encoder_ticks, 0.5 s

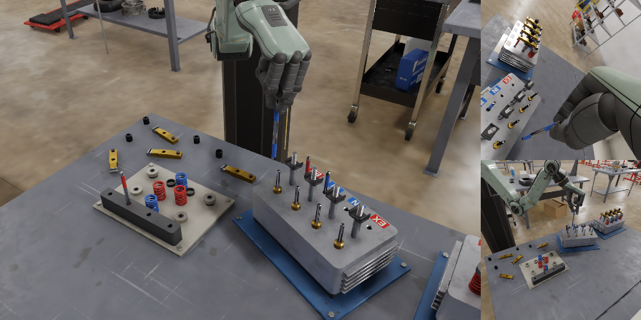R joints -34 34 110 14 -105 -25, 553 391 332, 14 -2 -99, 42 91 4, 0, tips 20 45 149, 22 67 150, 8 55 76, -13 51 68. Torso joints 758. Base. Camera 1146 661 703, -69 -40 -61, -50 87 -1
1659,2432,3297,2206,852,1760,0,20,45,149,22,67,150,8,55,76,-13,51,68,758,0,0,2048

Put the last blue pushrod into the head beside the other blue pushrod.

1527,2469,3194,2122,938,1834,0,21,56,146,23,56,147,8,54,76,-13,51,68,758,0,0,2048
